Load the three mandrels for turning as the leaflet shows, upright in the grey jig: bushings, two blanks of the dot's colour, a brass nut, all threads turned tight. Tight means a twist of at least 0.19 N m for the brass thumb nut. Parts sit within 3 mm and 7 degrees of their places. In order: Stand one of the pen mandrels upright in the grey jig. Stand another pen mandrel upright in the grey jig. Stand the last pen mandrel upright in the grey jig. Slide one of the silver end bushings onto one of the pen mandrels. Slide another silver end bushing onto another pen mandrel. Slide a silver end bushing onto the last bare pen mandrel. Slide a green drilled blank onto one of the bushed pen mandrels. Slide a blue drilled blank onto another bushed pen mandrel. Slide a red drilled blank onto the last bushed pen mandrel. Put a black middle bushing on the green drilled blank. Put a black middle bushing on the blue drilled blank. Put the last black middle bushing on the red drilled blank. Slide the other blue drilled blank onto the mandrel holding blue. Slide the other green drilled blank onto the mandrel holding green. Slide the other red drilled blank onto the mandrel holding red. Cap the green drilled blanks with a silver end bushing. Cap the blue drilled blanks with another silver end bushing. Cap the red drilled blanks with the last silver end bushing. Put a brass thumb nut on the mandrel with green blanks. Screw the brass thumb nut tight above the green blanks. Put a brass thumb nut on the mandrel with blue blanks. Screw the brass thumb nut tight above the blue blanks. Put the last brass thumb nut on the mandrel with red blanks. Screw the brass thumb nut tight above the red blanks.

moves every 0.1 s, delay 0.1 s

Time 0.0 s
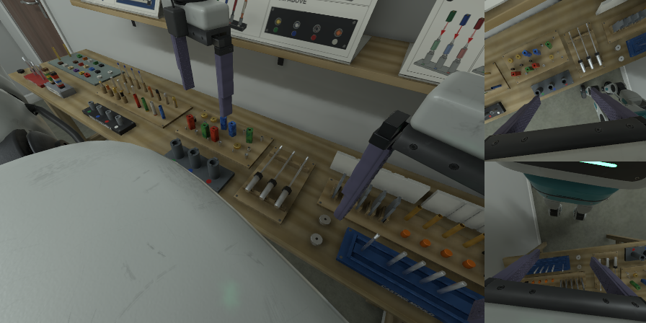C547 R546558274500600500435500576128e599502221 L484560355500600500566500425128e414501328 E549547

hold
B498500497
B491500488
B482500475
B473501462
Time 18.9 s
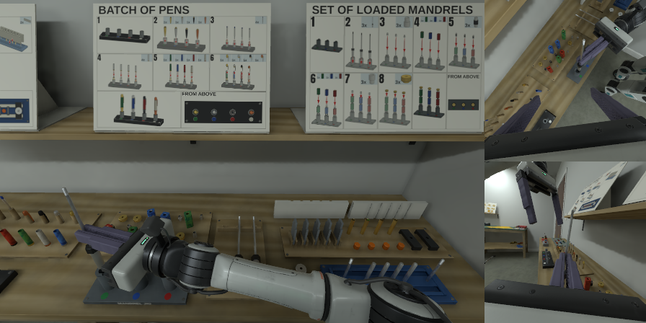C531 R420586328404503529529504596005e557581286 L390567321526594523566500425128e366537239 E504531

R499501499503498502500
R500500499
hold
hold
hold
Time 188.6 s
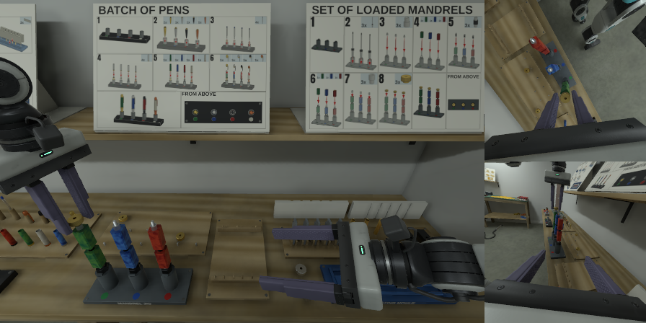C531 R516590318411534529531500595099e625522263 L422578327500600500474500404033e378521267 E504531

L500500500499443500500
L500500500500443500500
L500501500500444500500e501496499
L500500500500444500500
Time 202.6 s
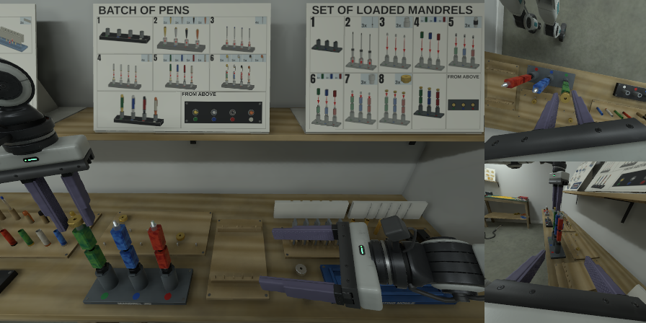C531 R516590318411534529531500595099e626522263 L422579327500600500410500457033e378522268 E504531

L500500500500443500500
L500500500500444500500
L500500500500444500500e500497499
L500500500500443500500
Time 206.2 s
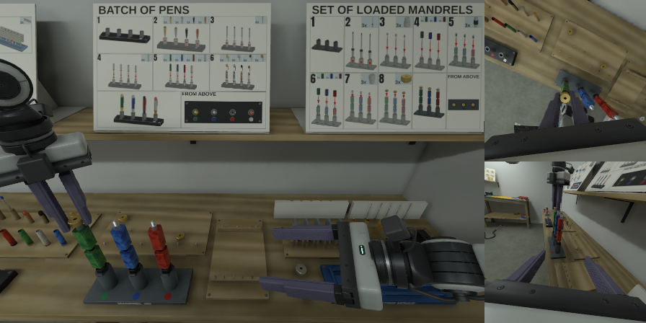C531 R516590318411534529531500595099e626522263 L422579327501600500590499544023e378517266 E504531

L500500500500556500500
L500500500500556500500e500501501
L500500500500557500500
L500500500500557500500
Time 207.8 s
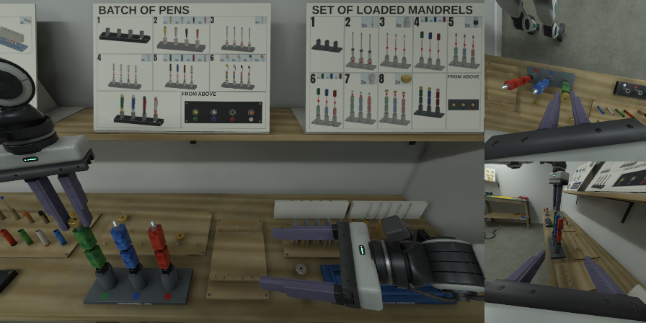C531 R516590318411534529531500595099e626522263 L422579327500600500404500470024e378522268 E504531

L500500500500554500500
L500500500500535500500
hold
hold
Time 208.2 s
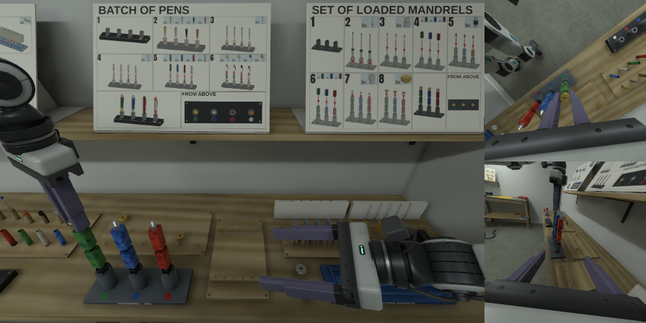C531 R516590318411534529531500595099e626522263 L422579327500600500414500550023e377524268 E504531

hold
L500500500500501500512
hold
hold
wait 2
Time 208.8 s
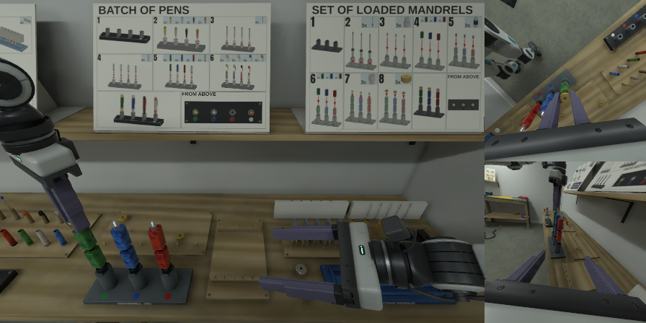C531 R516590318411534529531500595099e626522263 L422579327500600500414500552025e377524268 E504531

hold
L500493500500499500500e501494499
L500480500500498499500
L501473501500495499500
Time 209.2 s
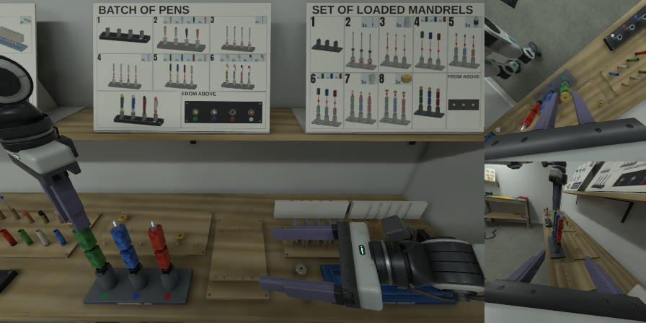C531 R516589318411534529531500595099e626522263 L422577327500600500414500551035e378523268 E504531

L503475501499491499500
L505482502499487499500
L507488504500484498500
L509495506500481497500
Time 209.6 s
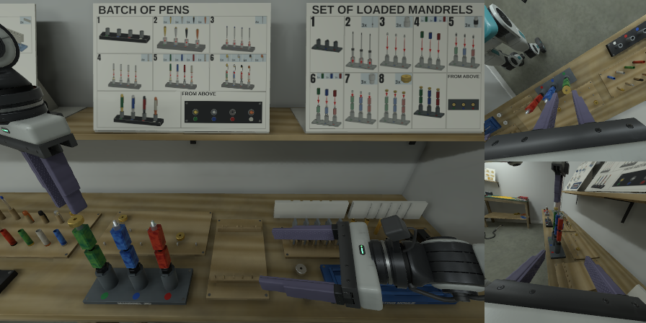C531 R516589318411534529531500595099e625522263 L424567328502600499407502537035e379519269 E504531

L513501508500478497500
L516508509499474497500e505496506
L518515511499469496500e505497506
L521523514500462496500
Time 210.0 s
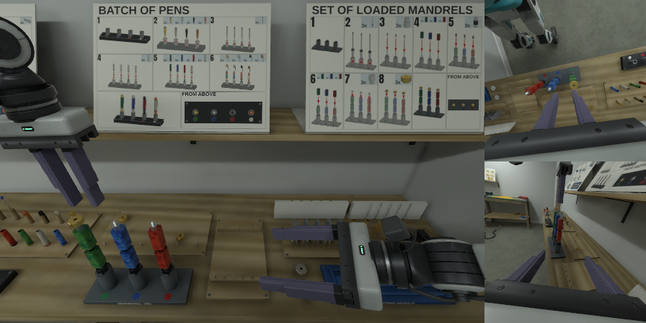C531 R516590318411534529531500595099e626523263 L430569331507600500400507502035e381518272 E504531

L524531517499455496500
L525535519498451495500
L524538520497448495500e510505514
L523539520496447494500e512504515
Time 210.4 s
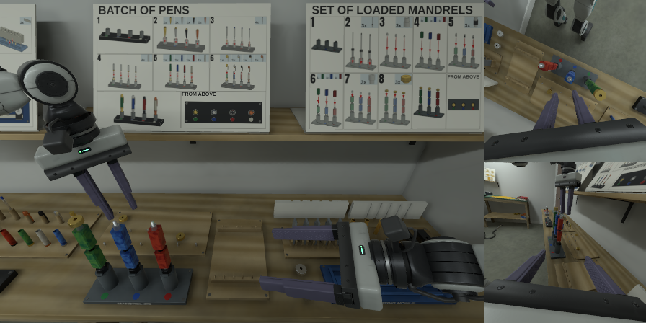C531 R516590318411534529531500595099e626522263 L440582339512599504423511438035e385520277 E504531

L522538521496448494500e513506516
L520537522496450494500e513509516
L518534522497453494500e513509515
L516530521497457493500e512509513
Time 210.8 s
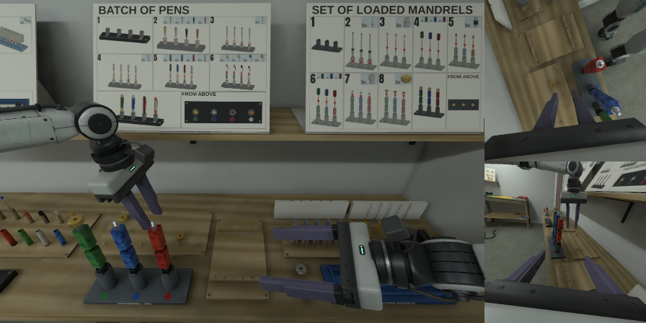C531 R516590318411534529531500595099e626522263 L449599348515599508489509401035e391523284 E504531

L514526520498462493500
L511523519498467494500
L509520518499471494500
L507516516500475495500
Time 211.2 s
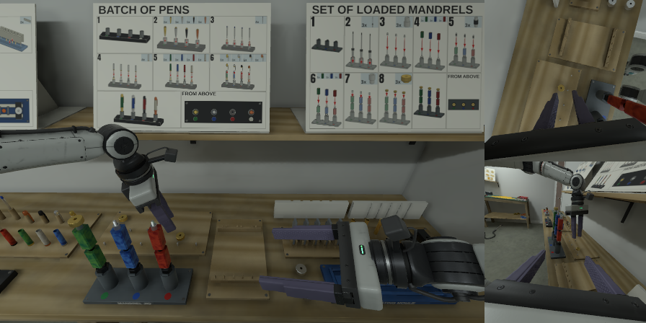C531 R516589318411534530531500595099e626522263 L455610357519597513543504410035e396527290 E504531

L506513513500480496500
L504509509500484497500e506499504
L502506506500488498500e503499502
L501502503500493499500e501501501
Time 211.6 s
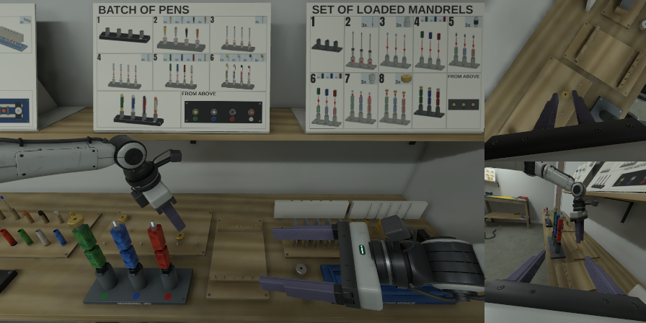C531 R516590318411534529531500595099e626522263 L457615362520596518567500426035e399529292 E504531

hold
hold
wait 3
L500511500
L500522500
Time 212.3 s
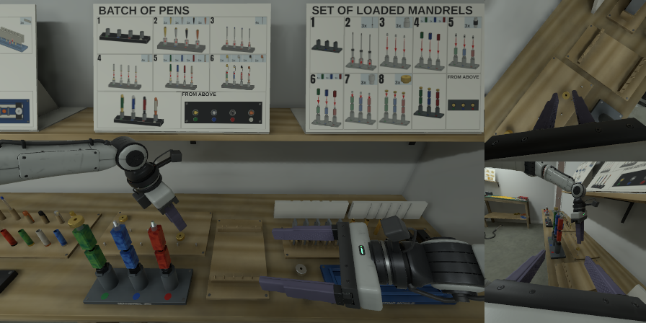C531 R516590318411534529531500595099e626522263 L457616362519596519570500429035e400529293 E504531

L500526500
L500523500
L500519500e504506503
L500515500501500500478
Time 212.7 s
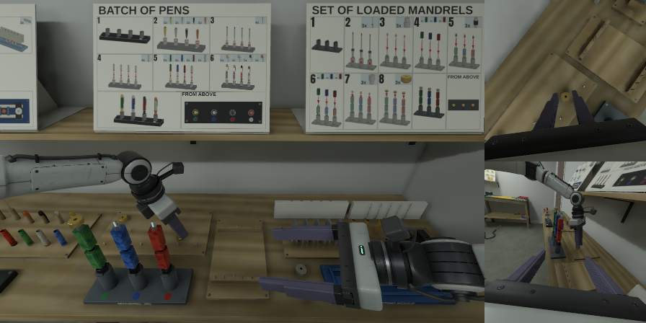C531 R516590318411534529531500595099e626522263 L457625362519596519570500429035e401534294 E504531

L500508501
L500503500
hold
hold
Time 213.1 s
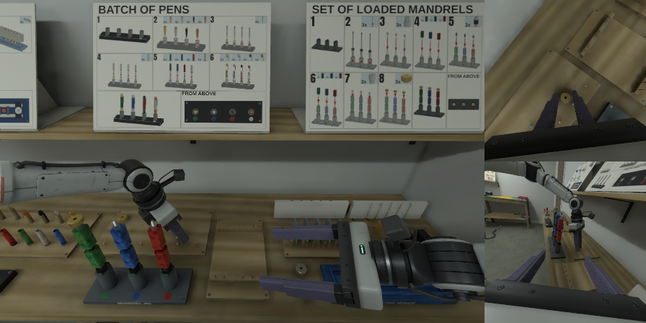C531 R516589318411534529531500595099e626522263 L457630362520596520570500429034e401535295 E504531

hold
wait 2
L500487499
L498472497
L494458490
